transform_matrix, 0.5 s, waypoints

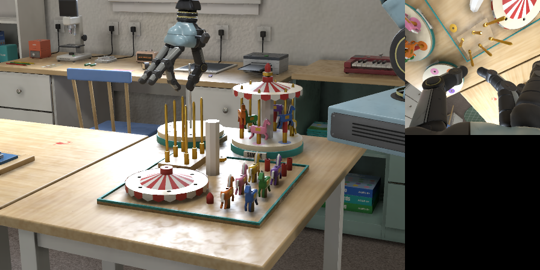R 723 167 234, 1 9 -100, 18 98 9, 20, tips 0 -23 176, 30 125 157, 0 21 178, -30 119 162. Base. Camera -646 1410 575, 70 -67 -26, -70 -72 -1
matrix: -0.984 0.176 0.008 0.723 0.176 0.980 0.093 0.167 0.008 0.093 -0.996 0.234; gripper: 0.020; thumb: 0.000 -0.023 0.176; index: 0.030 0.125 0.157; middle: 0.000 0.021 0.178; ring: -0.030 0.119 0.162
base: 0.000 0.000 0.000

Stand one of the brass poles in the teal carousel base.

matrix: -0.985 0.175 0.014 0.724 0.175 0.980 0.098 0.172 0.004 0.099 -0.995 0.232; gripper: 0.021; index: 0.030 0.124 0.157; ring: -0.030 0.124 0.157
